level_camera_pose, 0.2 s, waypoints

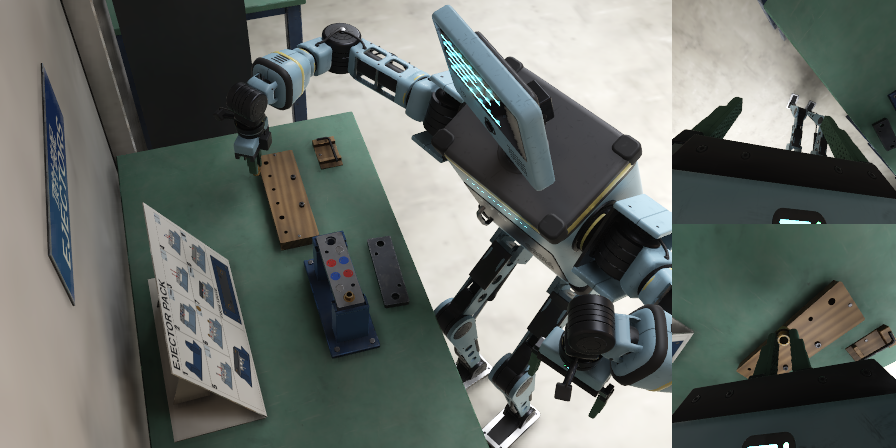R -218 1392 1335, 0 100 1, 27 -1 96, 16. L 373 1232 643, 1 100 0, -74 0 67, 110. Base. Camera 1510, -1 77 64, 100 1 0
R446848584500600501527499596016 L593808411501600500426500567110 B500500500

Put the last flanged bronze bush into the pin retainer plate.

R454844573500600501527499596000
